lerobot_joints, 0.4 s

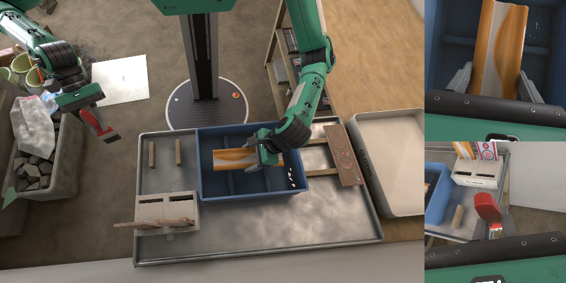R joints 0 70 -13 136 44 -55 33, 499 -315 999, 67 26 -69, 35 -94 -1, 19. L joints 28 26 -32 95 61 -89 123, 575 132 848, 2 -49 -87, -100 3 -3, 75. Torso joints 697. Base. Camera 815 12 1570, -40 0 -92, 7 100 -3
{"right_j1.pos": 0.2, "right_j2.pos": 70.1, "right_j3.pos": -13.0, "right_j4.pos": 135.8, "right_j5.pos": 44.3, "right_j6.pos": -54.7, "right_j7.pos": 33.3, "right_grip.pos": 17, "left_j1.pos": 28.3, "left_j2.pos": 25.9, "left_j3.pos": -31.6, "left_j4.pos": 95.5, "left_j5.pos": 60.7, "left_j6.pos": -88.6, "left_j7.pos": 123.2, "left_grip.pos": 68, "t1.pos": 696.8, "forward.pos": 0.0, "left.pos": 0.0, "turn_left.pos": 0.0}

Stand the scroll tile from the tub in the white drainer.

{"right_j1.pos": 0.1, "right_j2.pos": 70.2, "right_j3.pos": -13.0, "right_j4.pos": 135.8, "right_j5.pos": 44.3, "right_j6.pos": -54.7, "right_j7.pos": 33.4, "right_grip.pos": 0, "left_j1.pos": 34.4, "left_j2.pos": 26.6, "left_j3.pos": -37.0, "left_j4.pos": 102.8, "left_j5.pos": 54.5, "left_j6.pos": -94.2, "left_j7.pos": 121.4, "left_grip.pos": 59, "t1.pos": 696.9, "forward.pos": 0.0, "left.pos": -0.2, "turn_left.pos": 0.0}
